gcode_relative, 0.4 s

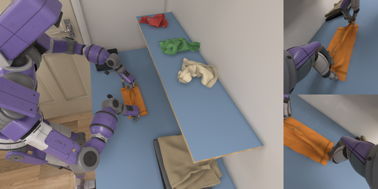R 478 -13 781, 2 8 -100, 100 3 2, 0, tips 12 47 123, 21 47 124, 3 48 126, -13 47 122. L 497 216 779, 1 -1 -100, -75 66 -2, 27, tips 13 -1 124, 21 -42 116, 5 -43 114, -11 -42 111. Base. Camera 416 -625 1700, 13 64 -76, 97 -23 -3

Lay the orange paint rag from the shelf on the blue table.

T1 G91 G1 X-3.1 Y-0.8 Z0.0
T2 G91 G1 X0.5 Y-0.1 Z2.4 A0.0 B0.0 C0.0 S31.5
T2 M100 (thumb) 1.0 -2.1 0.0
T2 M100 (index) 0.0 -15.1 4.6
T2 M100 (middle) -0.5 -14.5 5.5
T2 M100 (ring) -1.0 -15.6 5.1
